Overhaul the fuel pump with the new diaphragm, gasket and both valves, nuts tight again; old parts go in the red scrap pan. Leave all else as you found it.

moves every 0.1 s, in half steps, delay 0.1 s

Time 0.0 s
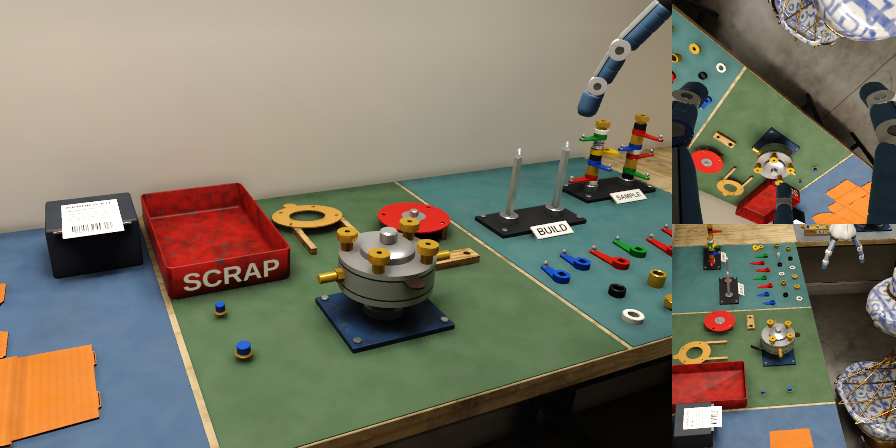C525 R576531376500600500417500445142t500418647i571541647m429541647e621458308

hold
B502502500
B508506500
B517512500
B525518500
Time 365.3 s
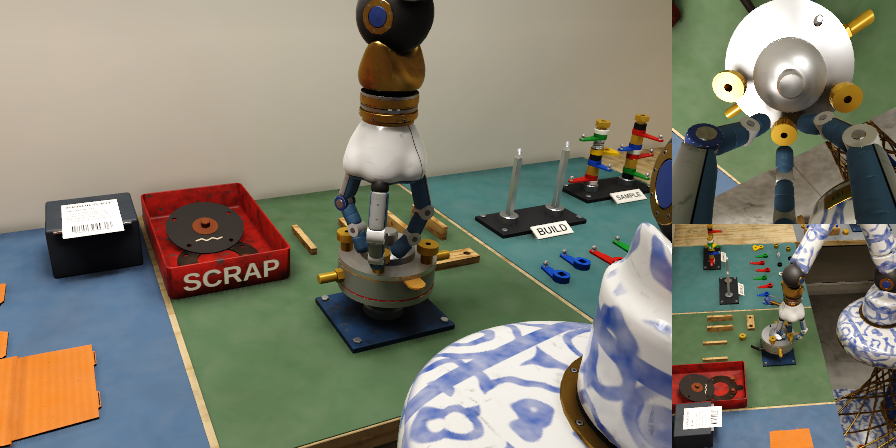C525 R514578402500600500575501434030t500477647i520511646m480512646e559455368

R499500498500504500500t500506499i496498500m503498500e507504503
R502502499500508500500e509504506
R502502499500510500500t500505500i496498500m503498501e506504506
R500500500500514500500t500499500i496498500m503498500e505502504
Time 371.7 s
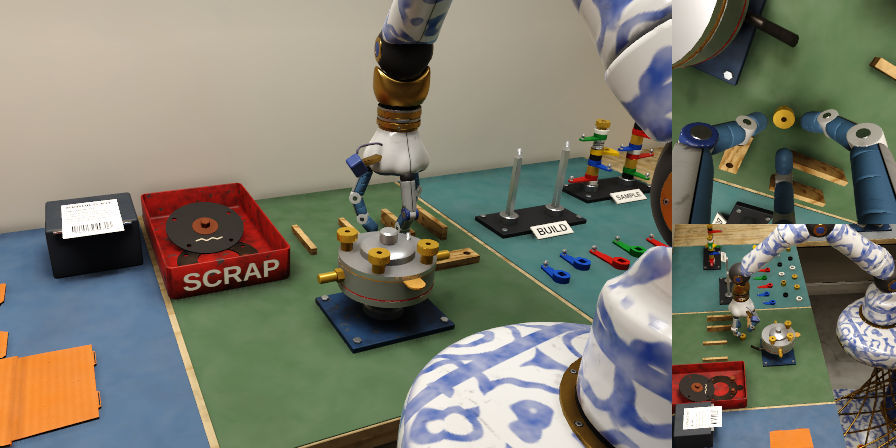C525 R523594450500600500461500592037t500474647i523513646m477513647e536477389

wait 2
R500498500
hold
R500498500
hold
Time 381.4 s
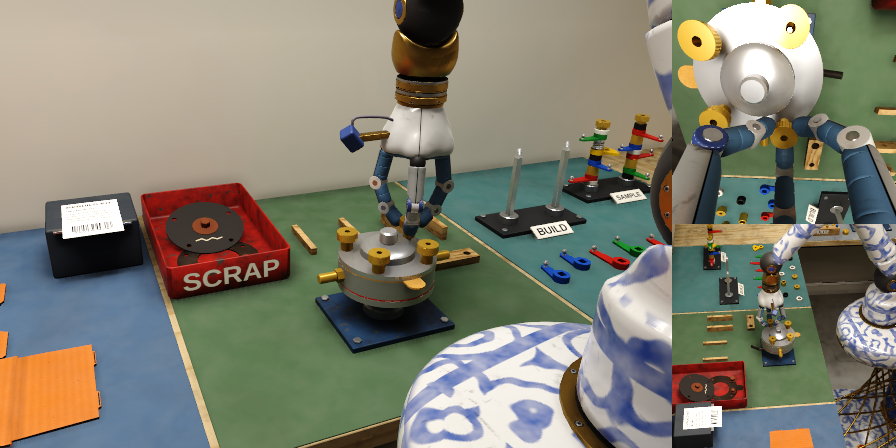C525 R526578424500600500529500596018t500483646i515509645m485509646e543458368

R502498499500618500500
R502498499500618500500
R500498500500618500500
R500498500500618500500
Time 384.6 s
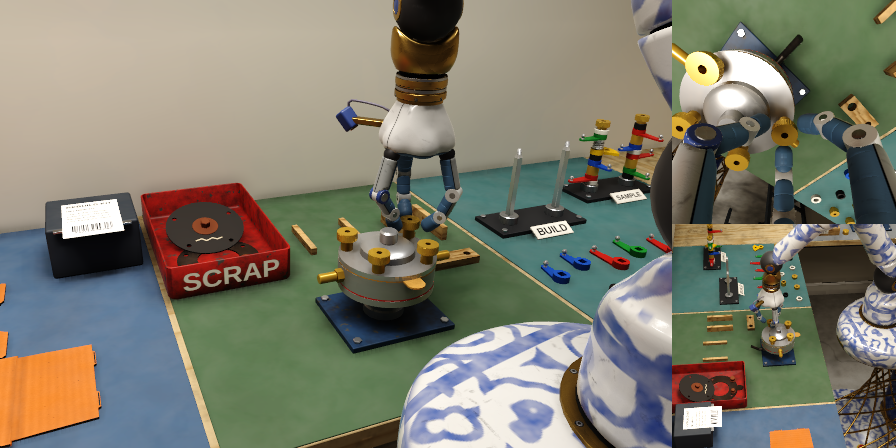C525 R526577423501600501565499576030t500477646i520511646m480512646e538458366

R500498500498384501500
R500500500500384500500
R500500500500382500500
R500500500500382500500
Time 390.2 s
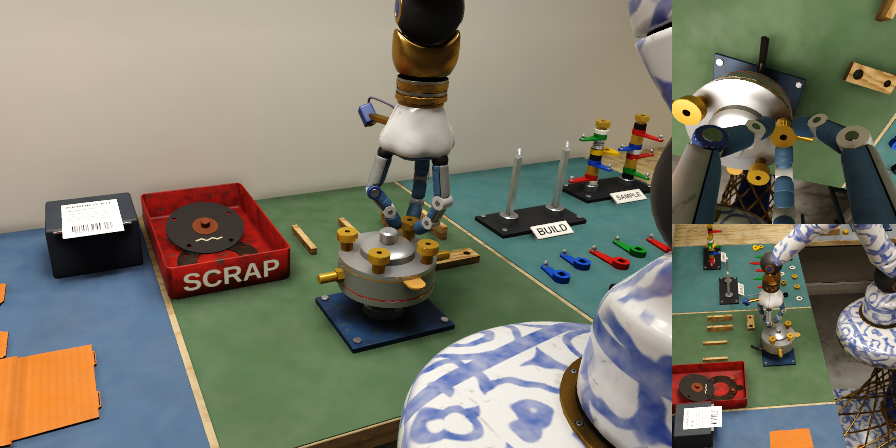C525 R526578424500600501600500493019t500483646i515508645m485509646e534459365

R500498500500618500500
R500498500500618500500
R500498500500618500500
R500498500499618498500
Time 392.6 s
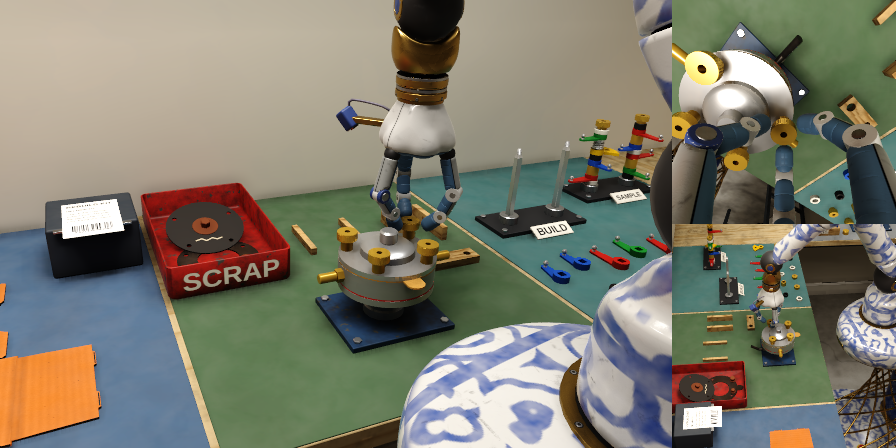C525 R526577424500600501565499576030t500477647i520511646m480512646e539458366

R500500500498384501500
R500500500500382500500
R500500500500382500500
R500500500500382500500
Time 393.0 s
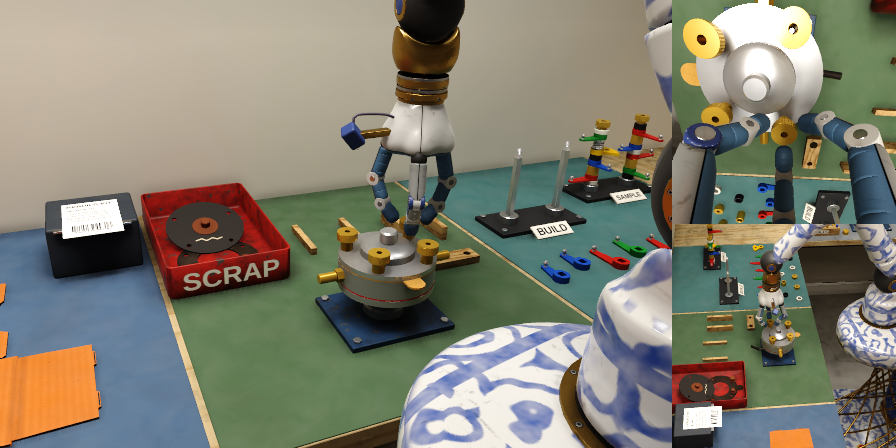C525 R526577423500600501494499600031t500477647i520512646m480512646e543457367

R500500500500382500500
R500498500500382500500
R500498500500384500500
R500500500500384500500
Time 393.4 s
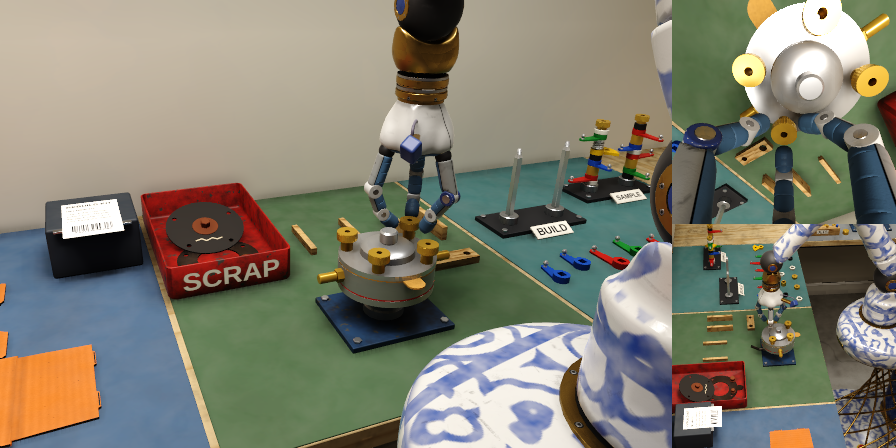C525 R525577423500600501413500549031t500477646i520512646m480512646e549457370

R502500499500384500500
R502500499500382500500
R500500500500384500500
R500500500500384500500
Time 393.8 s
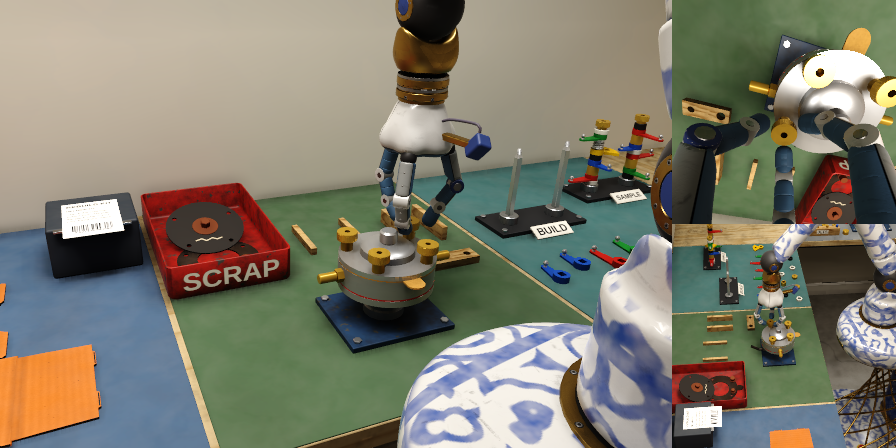C525 R526577423500600500406500465031t500477647i520512646m480512646e555458372

R500500500500382500500
R500500500500382500500
R500500500500384500500
R500500500500384500500
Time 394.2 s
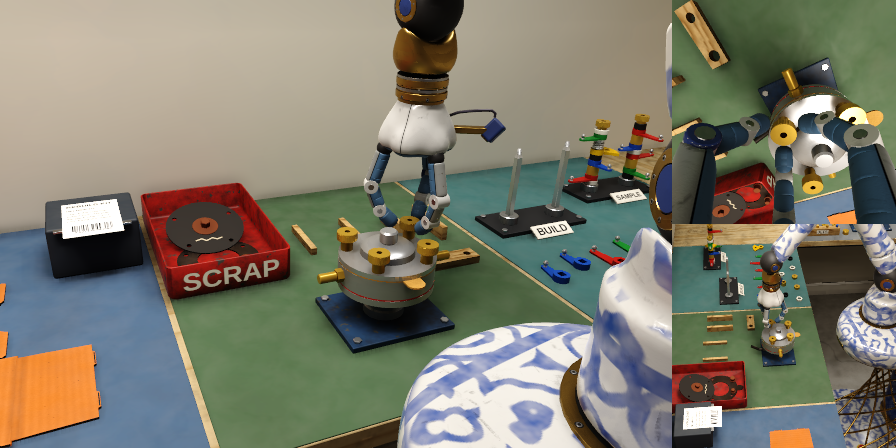C525 R525577423500600500458500409031t500477647i520512646m480512646e559459374

R500500500500382500500
R500500500500382500500
R500500500500392500500e548518522
R502502499500432500500
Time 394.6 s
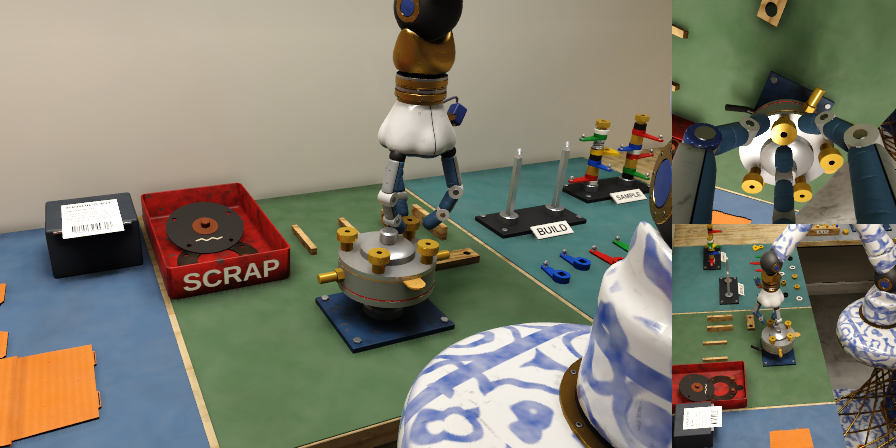C525 R525577423500600500551500414031t500477647i520512646m480512646e568462378

R501500502501476502500
hold
hold
R502502499500504500500t500503500i499499500m502499500e506504506
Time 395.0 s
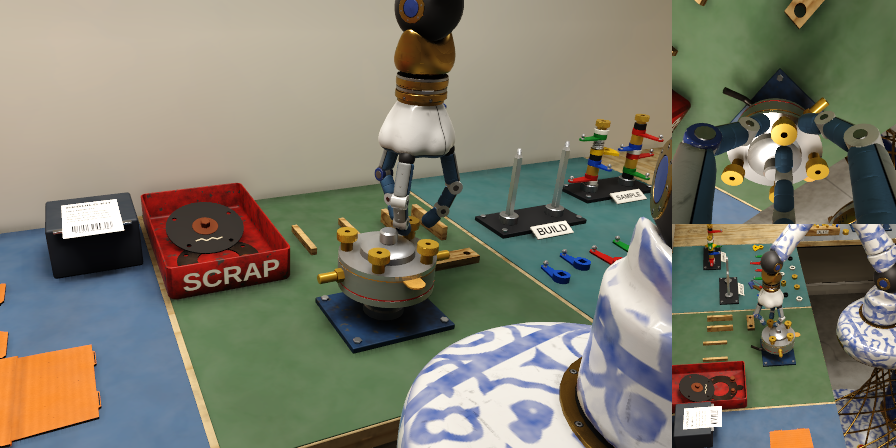C525 R525577423499600501560501420031t500477647i520512646m480512646e570463378

R502504499500508500500t500505500i497498500m504498500e509506506
R500502500498512501500e506506506
R500500500498514501500t500505500i497498500m504498500
R500500500500516500500t500499500i497498500m504498500e501502502
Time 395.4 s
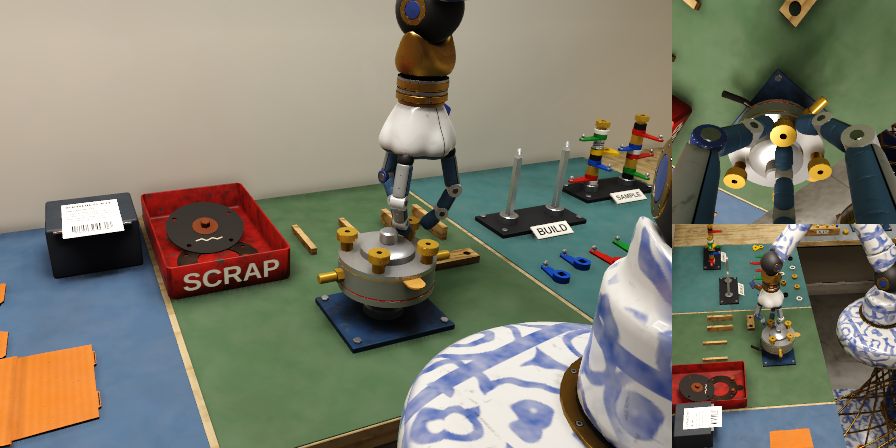C525 R526578423499600500553501415024t500481647i518510646m483510647e572463379

R500500500500524500500t500499500i497498501m500499500
R500500500500560500500t500504498i498499499m503498498
R500500500500598500500t500511496i491496496m509494495
R499500498499616498500t500516493i484492490m517489490
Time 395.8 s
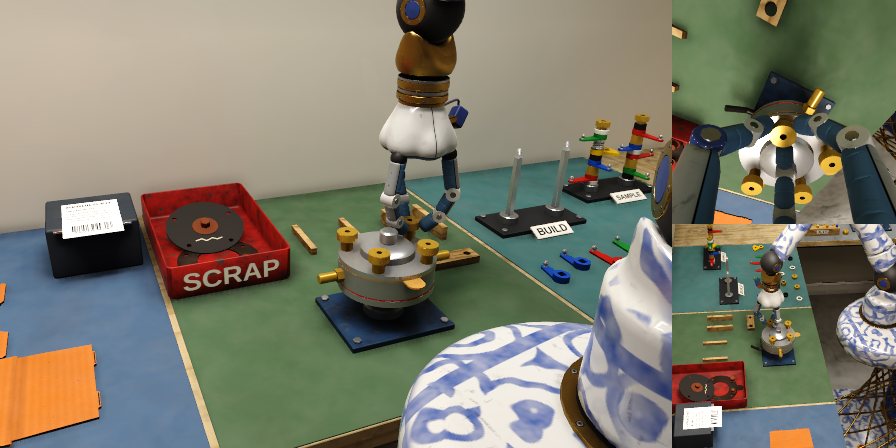C525 R525578423499600500512500401021t500482646i516509646m484510646e568462378

R500498500499618498500t500516492i483491489m518488489
R500498500500618500500t500515493i483491490m517489490
R500498500500618500500
R502498499500618500500
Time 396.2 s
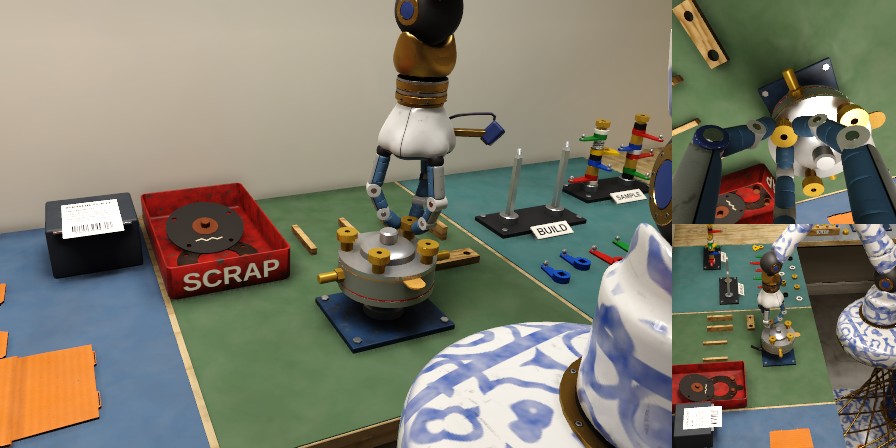C525 R525578423499600500430500428018t500483646i515508645m486510646e561460375

R500498500500618500500
R500498500500620500500
R500498500499618498500
R500498500499618498500
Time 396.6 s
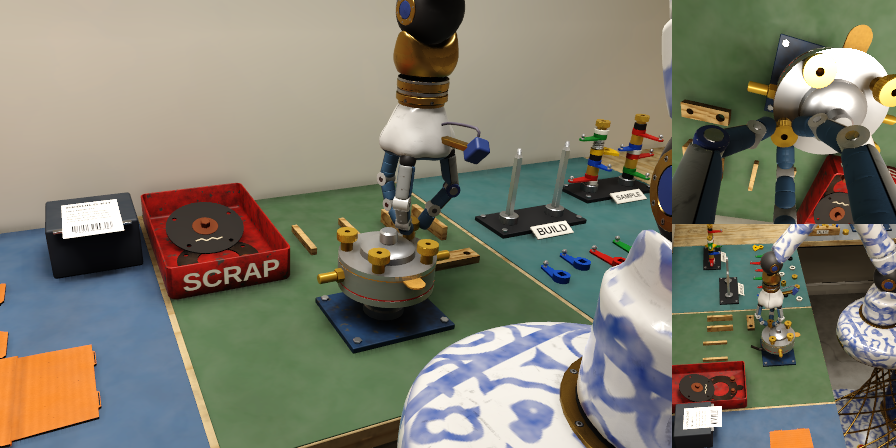C525 R526578423500600500400500509018t500483646i515508645m486510646e555458373

R500498500500618500500
R500498500500618500500
R500498500500620500500
R500498500500618500500
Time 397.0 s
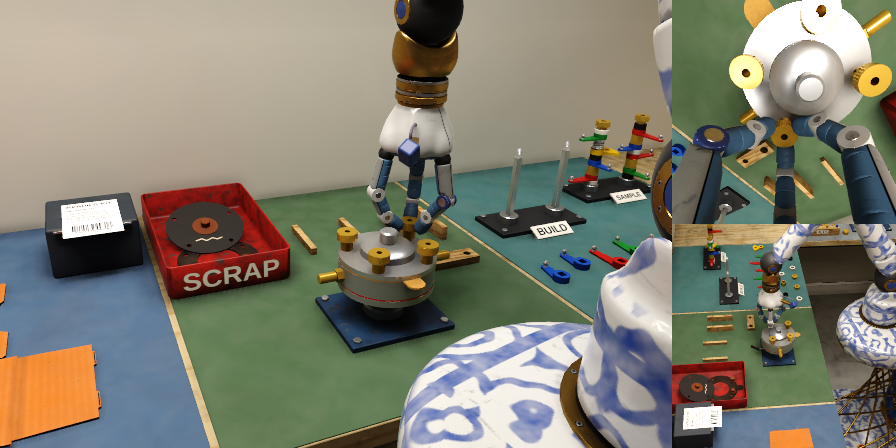C525 R526578423500600500445500583018t500483646i515508645m486510646e549458370

R500498500500618500500
R500498500500618500500
R500498500500618500500
R500498500500618500500
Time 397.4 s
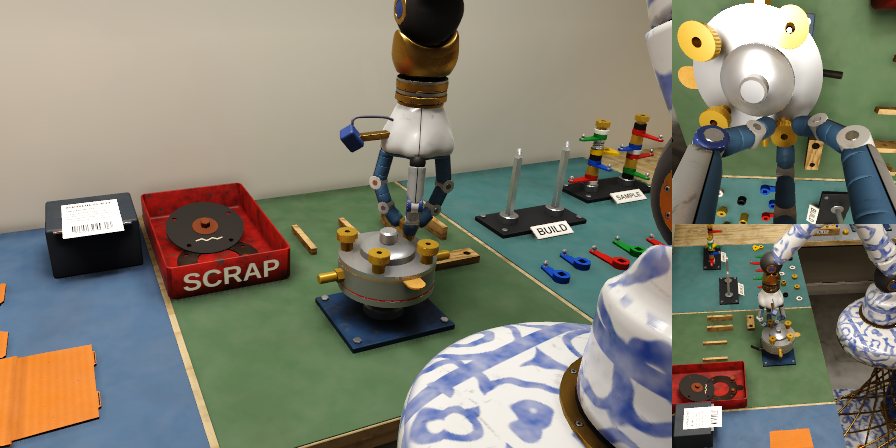C525 R526578423500600500530500595018t500483646i515508645m486510646e543458368

R500498500500618500500i483493491m516488490
R500498500502618499500
R500498500502618499500
R502498499500618500500
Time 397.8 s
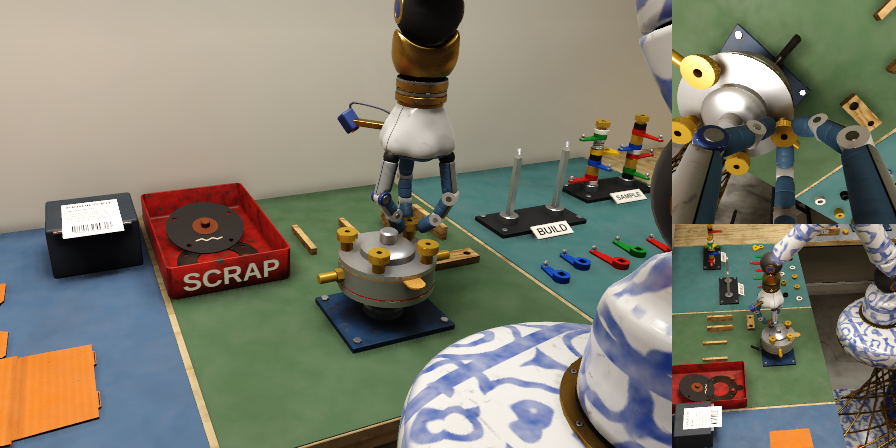C525 R526578424500600501593500537018t500483646i515509646m486510646e537458366

R502498499500618500500
R500498500499620498500
R500498500500618500500
R502498499500618500500
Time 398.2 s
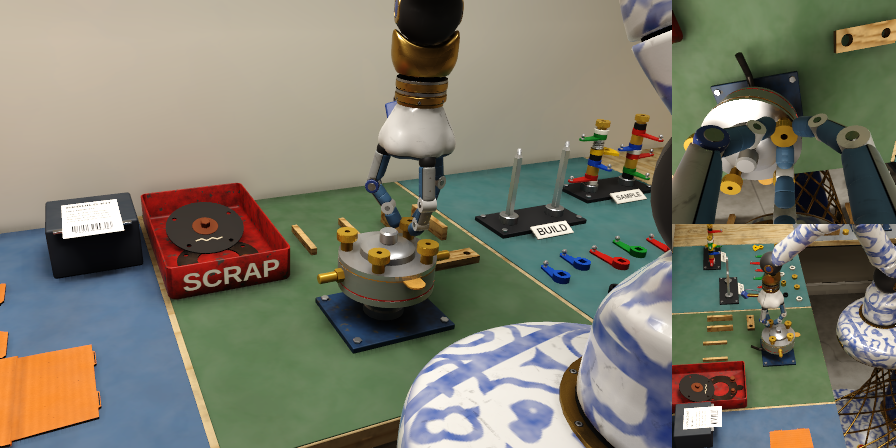C525 R526578424500600500587500451018t500483646i515509646m486510646e531459364

R502498499500618500500
R500498500499618498500
R502498499499610498500e451518484
R500498500502568499500
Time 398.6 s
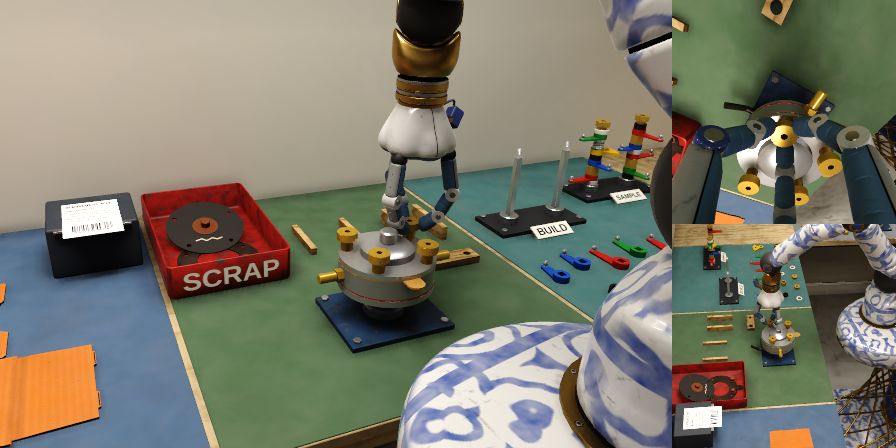C525 R526578424500600500528500404018t500483646i515509646m485510646e526461362

R500498500502524499500
R502498499500504500500
Rt500511495i489495495m511492494
Rt500509496i491496496m509493495
R500496500500494500500t500503499i497498499m503498499
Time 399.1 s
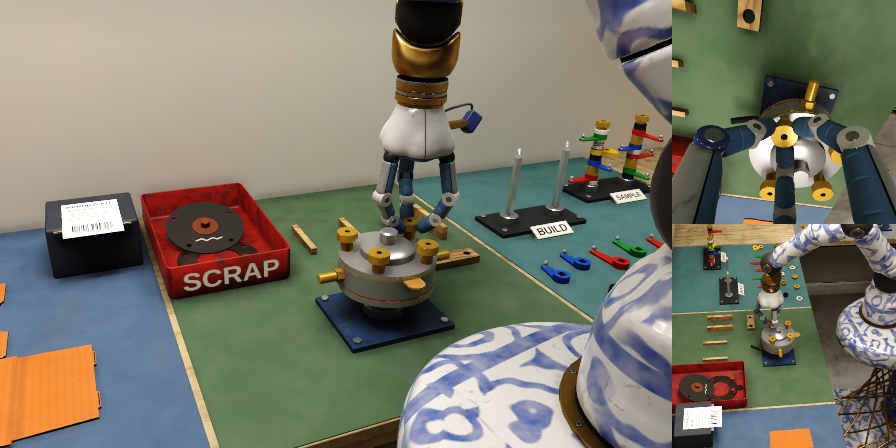C525 R526578424500600501508501400019t500483646i515509646m485510646e521463361

R500496500500486500500t500499500i500500499m500500499
R502496499500472500500t500499500i501500500m499500500
R502496499500454500500t500498499i501501499m499501499
R500496500500424500500i502501500m499501500
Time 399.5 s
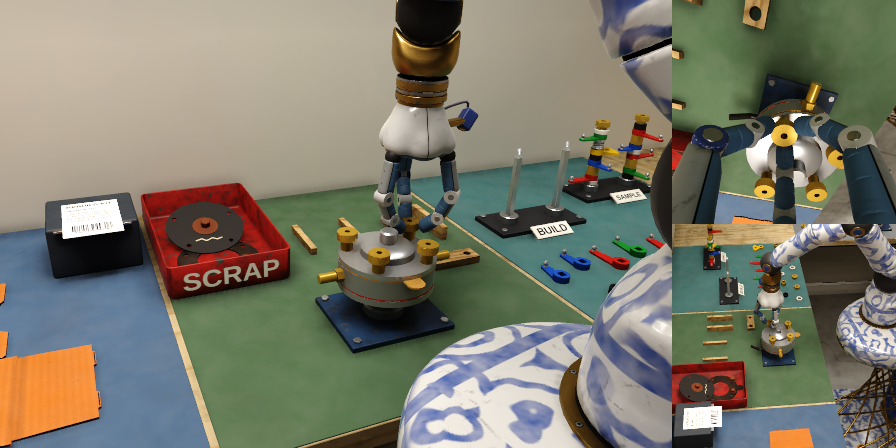C525 R526578424500600501519501402022t500481647i516510646m483510646e522462361

R500496500500398500500t500498500i503501500m498502500
R500498500500386500500t500498500i502501500
R499500498500384500500t500497500m498501500
R500498500500382500500t500498500i501501500
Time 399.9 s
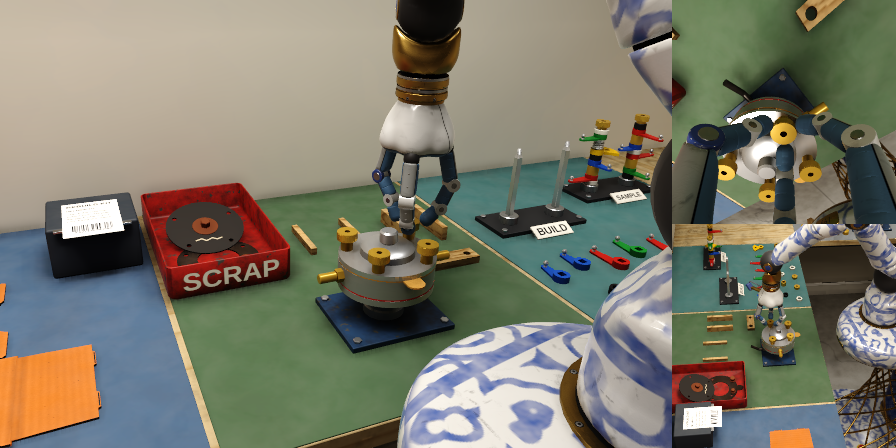C525 R526577424500600501584500445028t500478646i519511646m481512646e530459363

R502498499500382500500m499500500
R500500500500384500500
R500500500500384500500
R500500500500382500500
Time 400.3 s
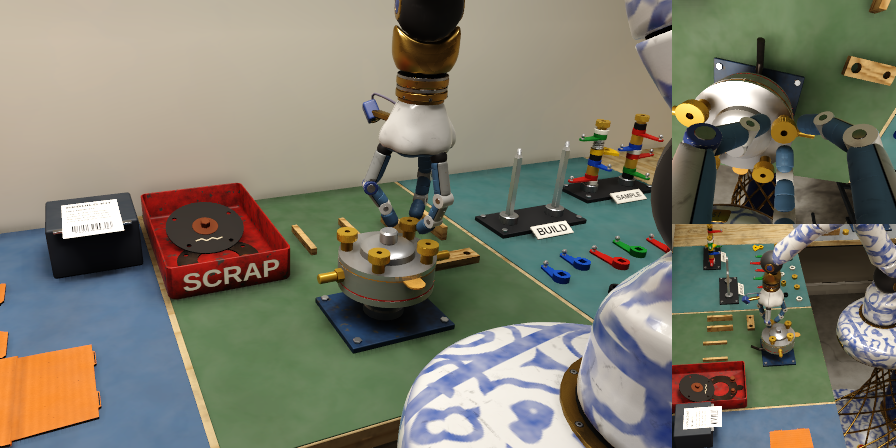C525 R526577423500600501595499530030t500477646i520511646m481512646e536458365

R500500500498384501500
R500498500498382501500
R500498500500382500500
R502500499500384500500
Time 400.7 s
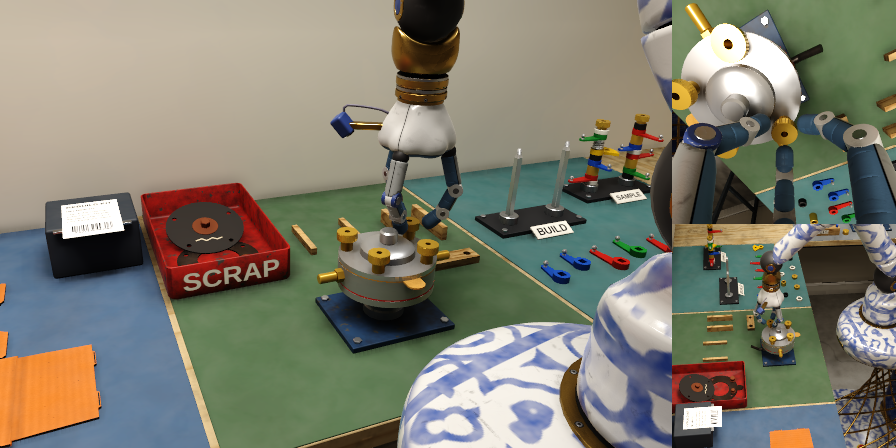C525 R526577423500600500547500588030t500477646i520512646m480512646e540457366

R502500499500384500500
R500500500500382500500
R500500500500382500500
R500500500500384500500
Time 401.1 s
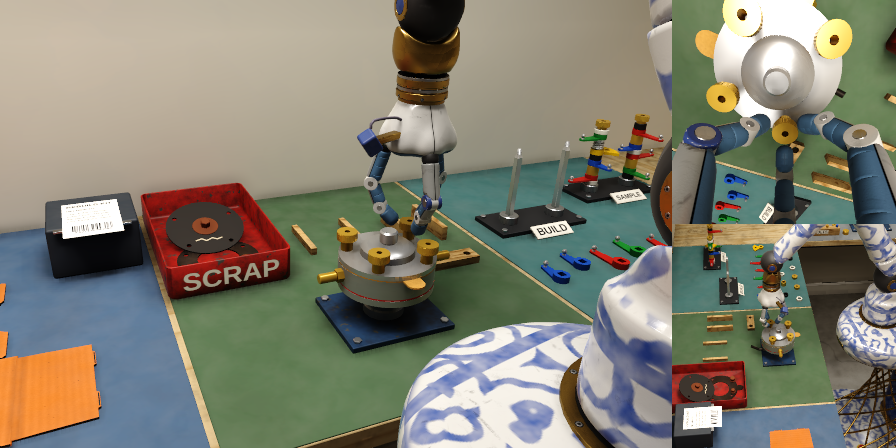C525 R526577423500600501462499592030t500477646i520512646m480512646e546457368

R500500500500384500500
R500500500500384500500
R500500500500384500500
R500500500500382500500
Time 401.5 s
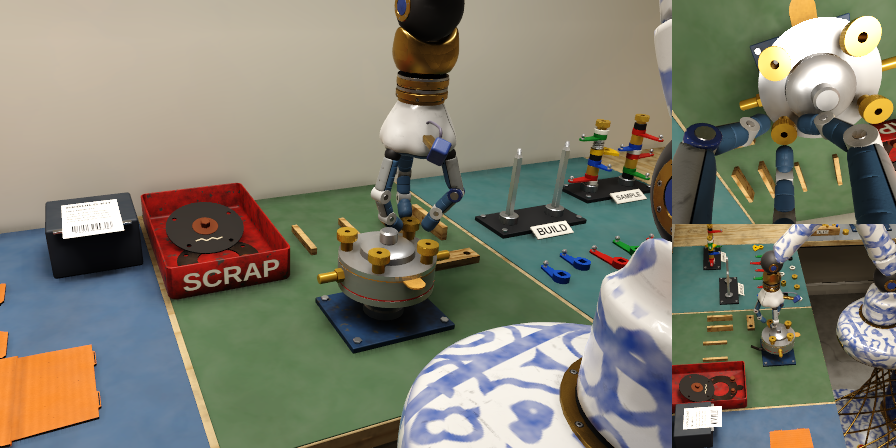C525 R526577423500600501402500519030t500477646i520512646m480512646e552457371

R500500500499382498500
R500498500499382498500
R500498500500384500500
R500500500501384502500
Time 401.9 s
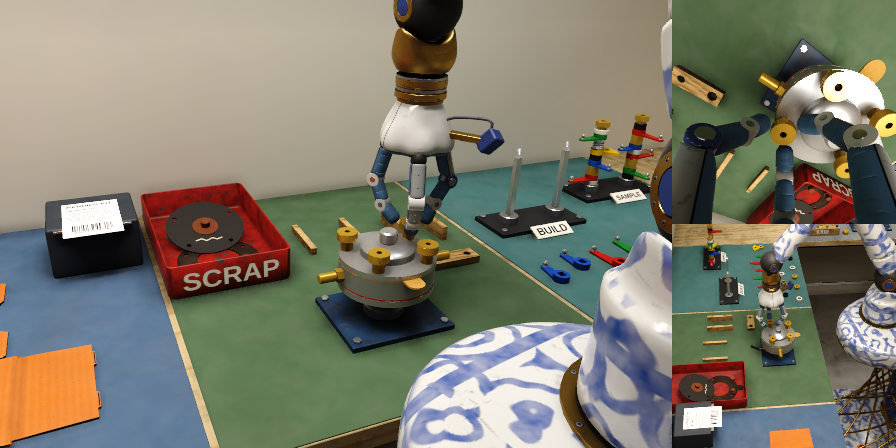C525 R525577423500600500423500436030t500477646i520512646m480512646e557458373

R502500499500384500500
R500500500500384500500
R500500500500382500500
R500502500500382500500
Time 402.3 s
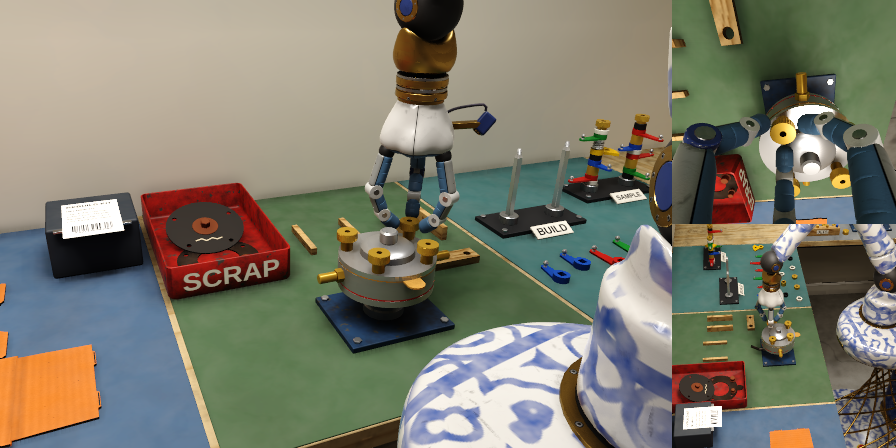C525 R525577423500600501489501401030t500477646i520512646m480512646e562459375

R500502500500390500500e549520523
R500500500500432500500
hold
hold
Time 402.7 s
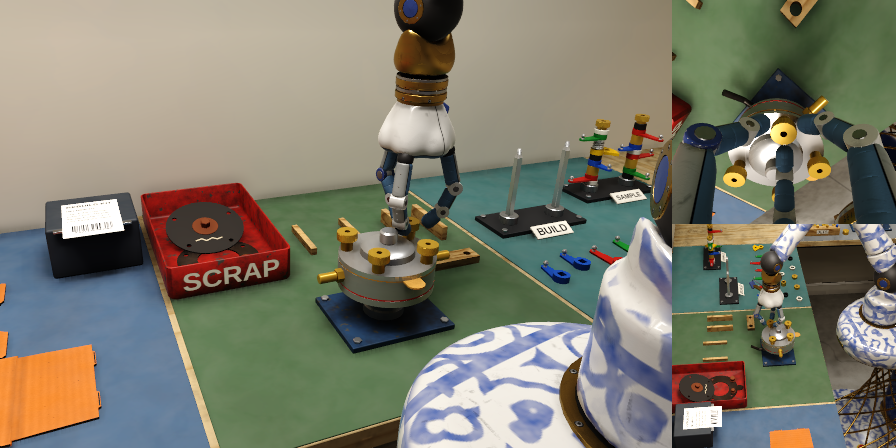C525 R526578423500600501559501419030t500477646i520512646m480512646e570463379

hold
hold
hold
R502502499500504500500t500504500i497498500m503497500e509506506
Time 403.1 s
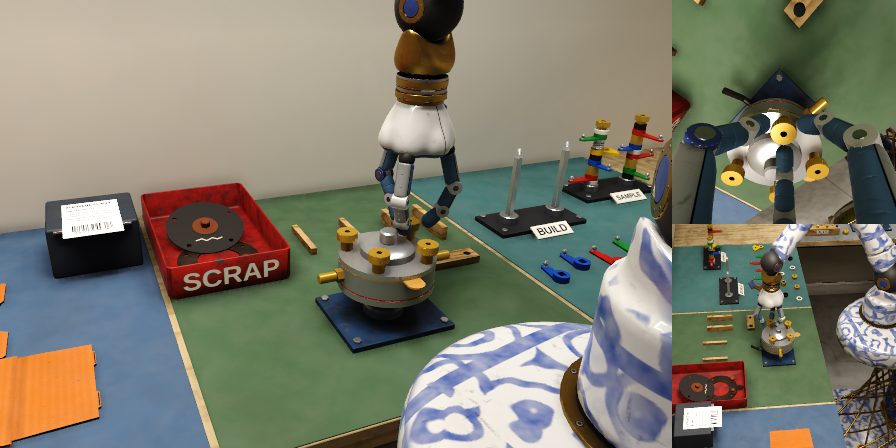C525 R525577423500600501559501420030t500477646i520512646m480512646e570463379

R502504499500508500500e512508507
R501502502500510500500t500504500m503497500e509506506
R500500500500512500500t500499500i497498500m504498500e505504504
R500500500500516500500
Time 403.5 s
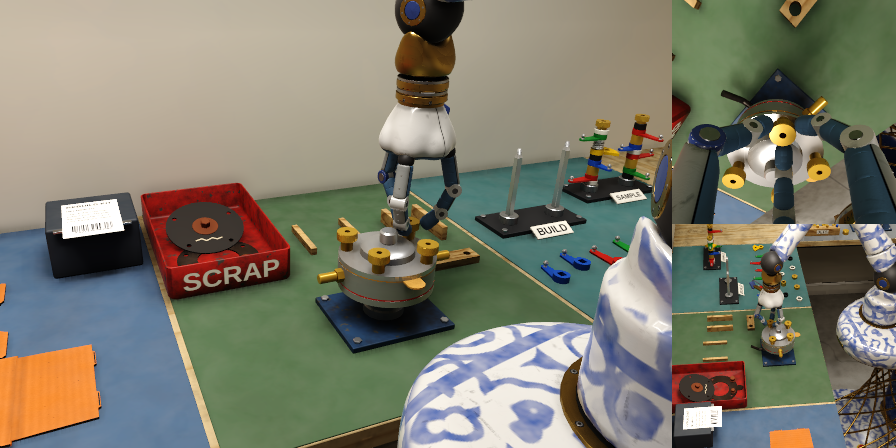C525 R525578423500600501555501416023t500480646i517510646m483509646e572464380

R500500500500524500500t500503499i498499499m503499499
R500500500500560500500t500509497i493496496m508495495
R500500500500598500500t500510496i490495495m510494494
R500500500500614500500t500510496i488494494m512492493e459484481
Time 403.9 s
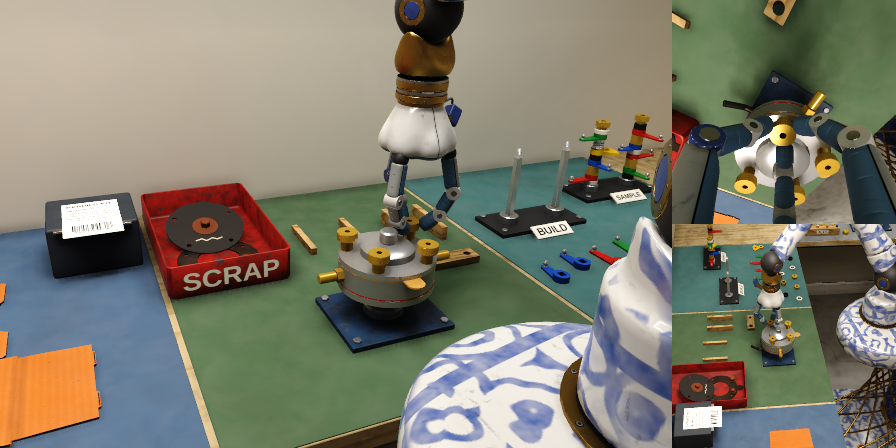C525 R526578423500600500532501405021t500481646i516509646m485510646e570463379

R500498500500618500500t500512495i486493493m514491492
R500498500500618500500t500513494i484492491m516489490
R500498500500618500500t500515493i482490490m519488489
R500498500500620500500t500517492i480489488m521487487
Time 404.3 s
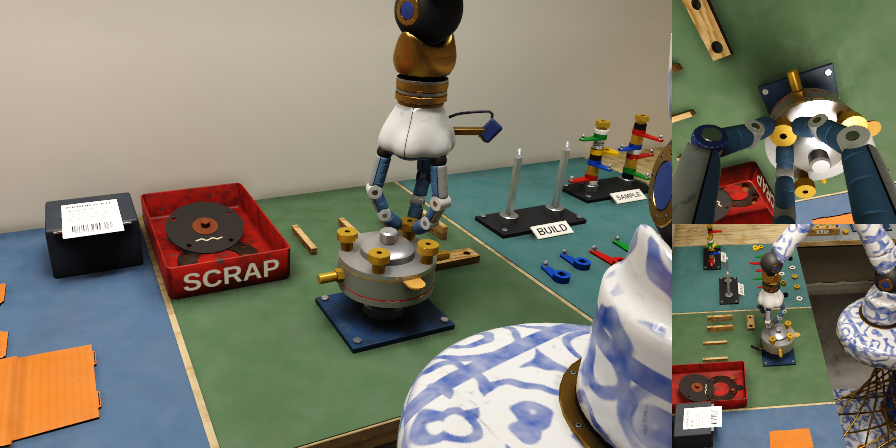C525 R525578423500600500439500421019t500482646i515509645m485509646e560459375

R500498500500618500500t500517491i480488487m522486485
R502498499500618500500
R502498499500618500500i479489487m521486486
R502498499500618500500
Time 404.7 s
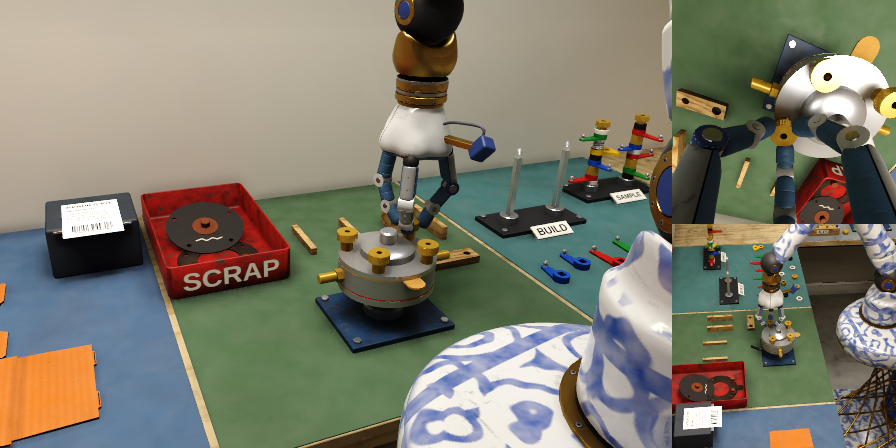C525 R525578423500600501400500498018t500483646i515508645m486510646e554458372

R502498499500618500500
R500498500500620500500
R500498500500618500500
R502498499500618500500
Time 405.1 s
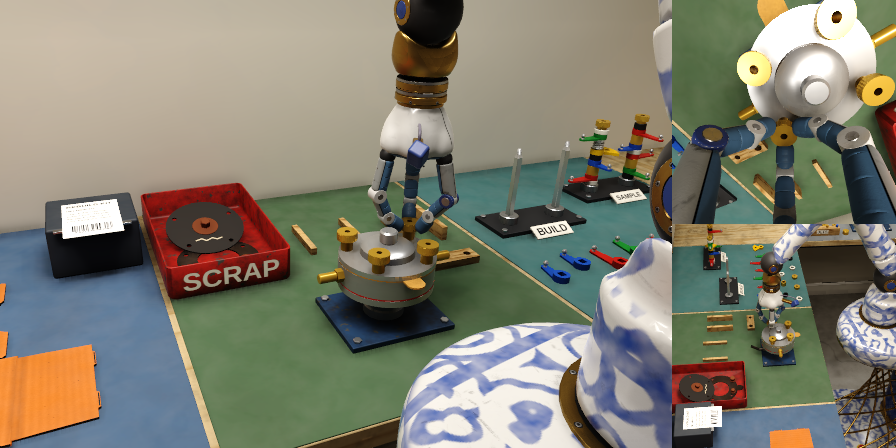C525 R525578423500600501436499577018t500483645i514509645m486510646e548458370

R502498499500618500500
R502498499500618500500
R502498499500618500500
R502498499500618500500
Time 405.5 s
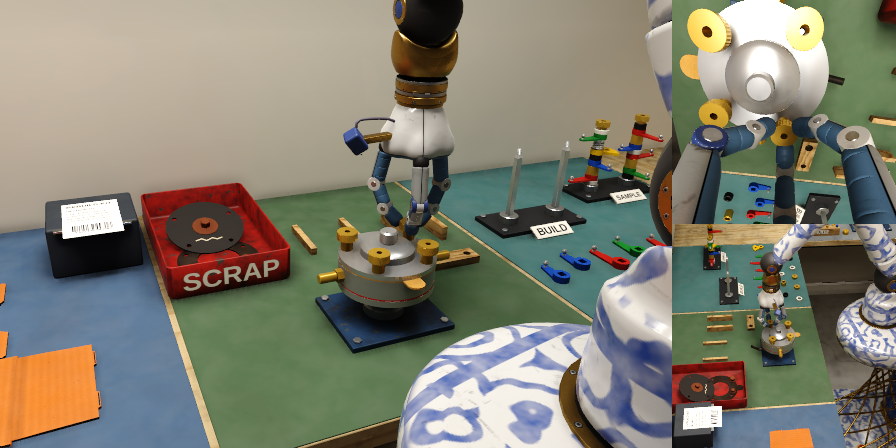C525 R526578424500600501519499598018t500483645i515509645m486510646e543458368

R502498499500618500500
R502498499500618500500
R502498499500618500500
R502498499500620500500
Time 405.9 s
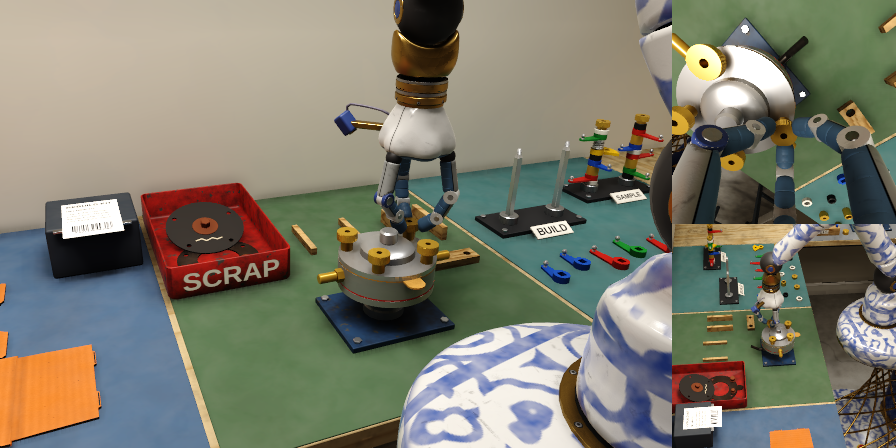C525 R526578424500600500582500557018t500483646i515508645m486509646e539458367

R502498499500618500500
R502498499500618500500
R500498500500618500500
R499498498499618498500
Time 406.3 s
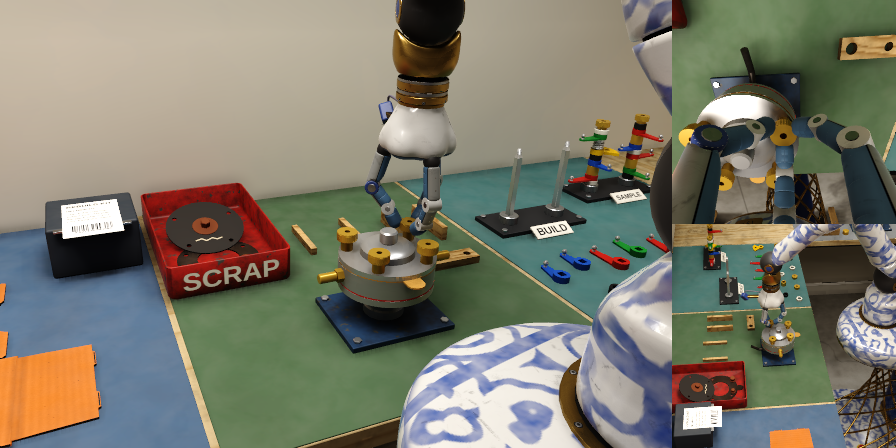C525 R526578424500600500592500461018t500482646i514508645m486509646e531459364

R500498500499618498500
R500498500502618499500
R502498499502612499500e457514485
R500498500500570500500t500515493i481492490m518488489
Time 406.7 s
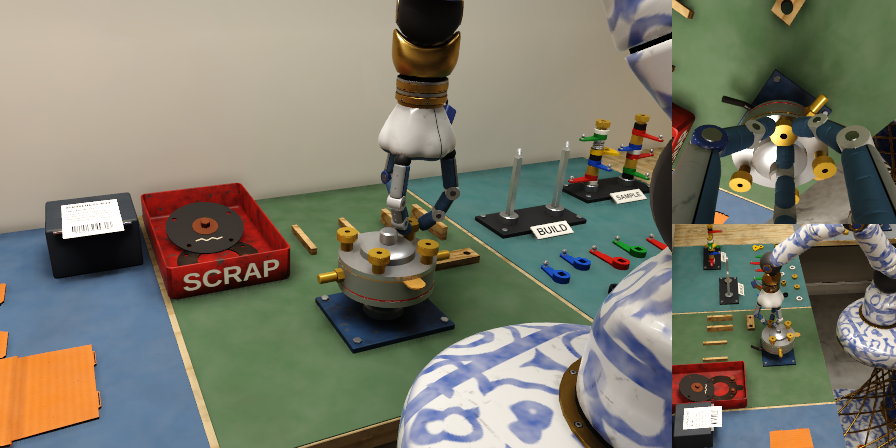C525 R526578424500600501528501404018t500482646i515507645m486510646e523462361

Rt500513494i483496492m514487491
Ri481498491m513485491
Rt500514493i479497489m515483489
Rt500512495i484495492m514488492
